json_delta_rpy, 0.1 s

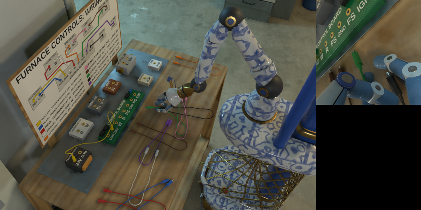R 531 139 881, 71 27 -65, -61 -22 -76, 26, tips 0 28 103, 15 8 147, -15 9 147. Base. Camera 127 1029 2071, 26 -58 -77, -91 -41 1

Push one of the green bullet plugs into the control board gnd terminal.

{"arm": {"position": {"x": 1.8, "y": 1.8, "z": -0.4}}}
